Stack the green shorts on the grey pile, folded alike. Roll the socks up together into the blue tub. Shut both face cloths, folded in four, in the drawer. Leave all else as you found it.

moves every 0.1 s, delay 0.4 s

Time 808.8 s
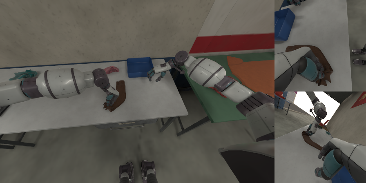C555 R534644379475597500403475501037t522529653i530586655m506587654e635597290 L446663333459583461439444444000t522455654i530435655m507439654e355571285 E494554

L504505503495500506500
L503504503496500505500
L502504502496500504500
L502504502497501503500
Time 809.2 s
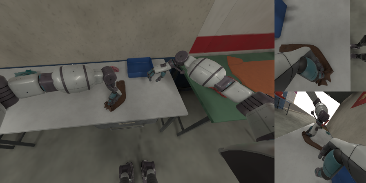C555 R534644379475597500403475501037t522529653i530586655m506587654e635597290 L448664334449572453447431451000t522455654i530436655m507439653e364573295 E494554

L501502501498501502500
hold
hold
hold
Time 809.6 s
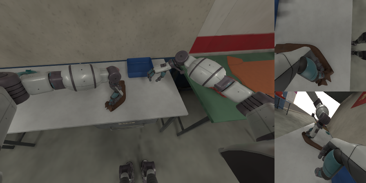C555 R534644379475597500403475501037t522529653i530586655m506587654e635597290 L449666335445565448452424456000t522455654i530436655m507439653e370574300 E494554

L501499501t504459481i498527487
L501498501t503470487i499517492m500502497
L501497501t500493496i500498498m499489500
L501497501t499510499i499484500m499481501
L501497501501499500500t499514499i499481500m499482501
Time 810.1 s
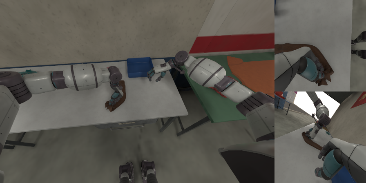C555 R534644379474597500403474501037t522529653i530586655m506587654e635597290 L449666335444564448452423457000t522455654i530436655m507439653e372574301 E494554

L501498501t500516500i499484499m500487501
L501498501t500507500i500495499m500495500
L501497502t500501501m500499501
hold
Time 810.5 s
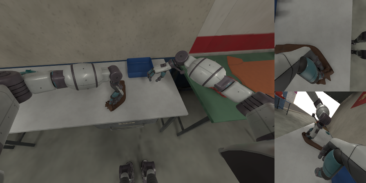C555 R534644379474597500403474501037t522529653i530586655m506587654e635597290 L450665336444564448452423457011t521457653i530426655m506425654e372574302 E494554

Li500501500
hold
hold
L504496503501500500500
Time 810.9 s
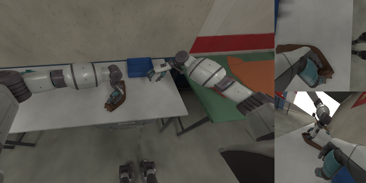C555 R534644379474597500403474501037t522529653i530586655m506587654e635597290 L450664336444565448453424456030t521468653i530416654m506417654e372574302 E494554

L508492507501500499500
L510489509502501498500
L510489509503501497500e501493503
L507487506504500495500e494492498
L503485502506500493500e486492490
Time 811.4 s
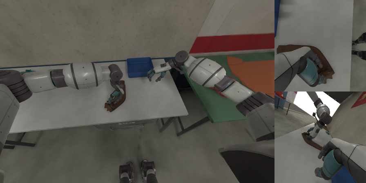C555 R534644379474597500403474501037t522529653i530586655m506587654e635597290 L451663337444565448453424456029t521467654i530417654m506417655e372573302 E494554

L499485499509500490500
L498484498511500489500
L496486496510500489500
L496487496509500489500
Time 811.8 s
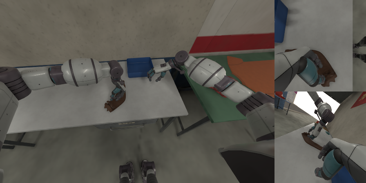C555 R534644379474597500403474501037t522529653i530586655m506587654e635597290 L455657340448571452448429452029t521467654i530417654m506417655e372571303 E494554

L496489497508500490500
L496493496507500492500
L496494496506500493500
L496495497505500494500
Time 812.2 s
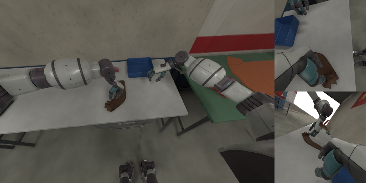C555 R534644379474597500403474501037t522529653i530586655m506587654e635597291 L455652340460584464438446443029t521467654i530417654m506417655e362569294 E494554

hold
hold
hold
L500500500
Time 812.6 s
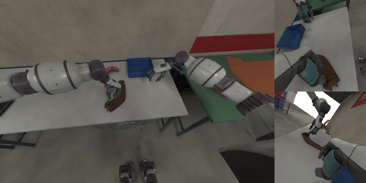C555 R534644379474597500403474501037t522529653i530586655m506587654e635597290 L453648339470592473432460438029t521467654i530417654m506417655e353568284 E494554

hold
L498500498501500499500t500503500i500497501m500497500
L497500496503500497500t500507500i500494501m500493500
L495501495505500495500t500510499i500491500m500490499
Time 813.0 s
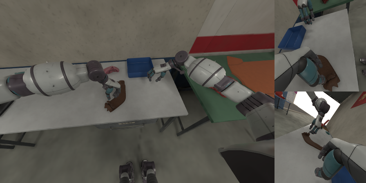C555 R534645379474597500403474501037t522529653i530586655m506587654e635597290 L453648339472593475431462438029t521467654i530417654m506417655e351568282 E494554

L494500495506500494500t500511500i500489500m500489500
L492500493506499493500t500511500i500489500m500490500
L492501492507500492500i500493500
L491502491508500491500
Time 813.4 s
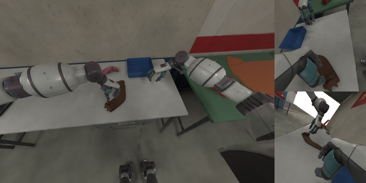C555 R534644379474597500403474501037t522529653i530586655m506587654e635597290 L452648338475594477430466437038t521471654i530413655m506413655e350568279 E494554

L490502492509500491500
L490503491509500490500
L490505490510500488500
L489506490511500487500
